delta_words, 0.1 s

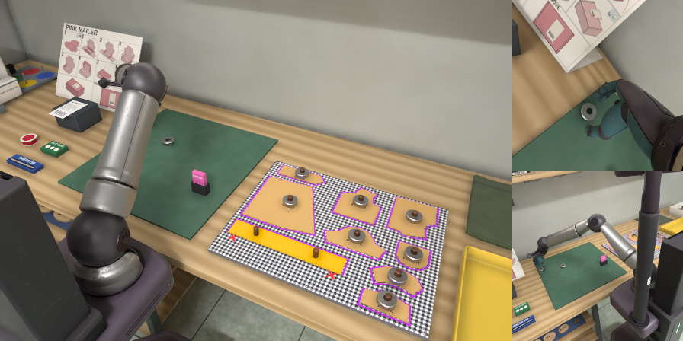R -407 697 1223, 0 100 0, 9 0 100, 60, tips 15 9 124, 24 84 125, 6 84 125, -10 40 66, -21 39 59. Base. Camera 746, -1 61 79, 100 1 0

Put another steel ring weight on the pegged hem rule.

R left 1 down 2 open 1t500500500i500500500m500501500r500500500l500500500
